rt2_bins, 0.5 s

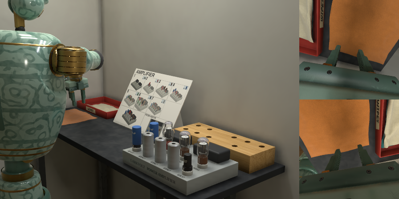R 551 80 95, 8 -3 -100, 91 -42 8, 46. L 616 209 94, 7 -4 -100, -91 41 -8, 46. Base. Camera -1184 -1162 624, 88 42 -24, 43 -90 0

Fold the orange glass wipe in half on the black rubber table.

0 107 145 120 133 139 125 149 107 140 120 133 139 125 149 128 128 128
